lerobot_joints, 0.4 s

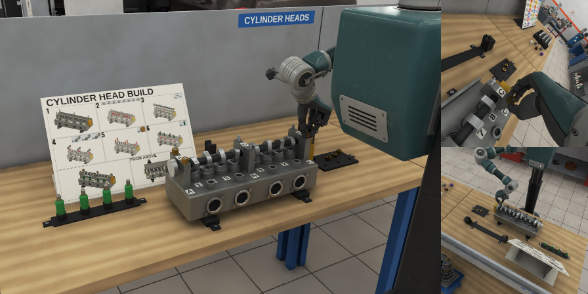R joints 88 35 -112 117 -115 105 -18, 443 -146 174, 1 1 -100, 23 -97 -1, 8, tips 14 35 124, 24 60 125, 6 57 125, -9 40 59, -21 39 53. Torso joints 847. Base. Camera -423 636 640, 79 -45 -42, -48 -87 3
{"j1.pos": 88.2, "j2.pos": 35.0, "j3.pos": -111.6, "j4.pos": 116.9, "j5.pos": -114.7, "j6.pos": 105.3, "j7.pos": -18.4, "grip.pos": 9, "thumb_x.pos": 13.6, "thumb_y.pos": 34.8, "thumb_z.pos": 123.9, "index_x.pos": 24.0, "index_y.pos": 59.8, "index_z.pos": 125.3, "middle_x.pos": 5.8, "middle_y.pos": 56.7, "middle_z.pos": 124.9, "ring_x.pos": -9.5, "ring_y.pos": 39.8, "ring_z.pos": 59.0, "little_x.pos": -20.9, "little_y.pos": 39.3, "little_z.pos": 53.3, "t1.pos": 846.7, "forward.pos": 0.0, "left.pos": 0.0, "turn_left.pos": 0.0}

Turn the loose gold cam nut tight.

{"j1.pos": 84.0, "j2.pos": 32.0, "j3.pos": -103.4, "j4.pos": 97.9, "j5.pos": -88.2, "j6.pos": 109.6, "j7.pos": 15.4, "grip.pos": 0, "thumb_x.pos": 17.4, "thumb_y.pos": 47.5, "thumb_z.pos": 120.0, "index_x.pos": 23.0, "index_y.pos": 52.7, "index_z.pos": 122.7, "middle_x.pos": 5.6, "middle_y.pos": 51.5, "middle_z.pos": 122.7, "ring_x.pos": -9.5, "ring_y.pos": 40.8, "ring_z.pos": 57.0, "little_x.pos": -20.9, "little_y.pos": 40.3, "little_z.pos": 51.3, "t1.pos": 844.9, "forward.pos": 0.0, "left.pos": 0.1, "turn_left.pos": 0.0}
